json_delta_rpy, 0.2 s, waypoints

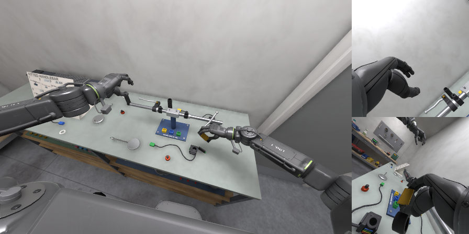R 481 -73 174, 8 55 -83, 23 80 55, 35, tips 12 13 104, 19 61 105, 6 61 105, -8 36 47, -18 35 43. L 492 286 422, 62 -16 -77, -74 20 -64, 34, tips 13 -16 105, 20 -62 106, 6 -63 105, -8 -34 56, -18 -33 50. Base. Head 11 50. Camera 130 16 718, 63 12 -76, 19 -98 0

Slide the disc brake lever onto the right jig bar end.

{"right": {"position": {"x": -0.3, "y": -0.6, "z": 0.7}, "rotation": {"roll": 0.1, "pitch": -0.1, "yaw": 0.0}, "grip": 0.25, "thumb": {"thumb_x": 4.5, "thumb_y": 45.6, "thumb_z": -20.9}, "index": {"index_x": -1.7, "index_y": -24.0, "index_z": -8.1}, "middle": {"middle_x": -1.2, "middle_y": -20.4, "middle_z": -9.1}, "ring": {"ring_x": -0.1, "ring_y": 0.2, "ring_z": -0.1}, "little": {"little_x": 0.3, "little_y": 0.0, "little_z": 0.1}}, "left": {"position": {"x": -0.1, "y": -0.8, "z": 0.2}, "rotation": {"roll": 0.2, "pitch": 0.0, "yaw": 0.0}, "thumb": {"thumb_x": -0.3, "thumb_y": 0.5, "thumb_z": -0.1}, "index": {"index_x": 0.0, "index_y": 0.1, "index_z": -0.1}, "middle": {"middle_x": -0.1, "middle_y": -0.2, "middle_z": 0.0}, "ring": {"ring_x": 0.0, "ring_y": 0.1, "ring_z": -0.1}, "little": {"little_x": 0.6, "little_y": -0.1, "little_z": -0.7}}, "base": {"forward": 3.7, "left": -53.0, "turn_left": -1.9}}
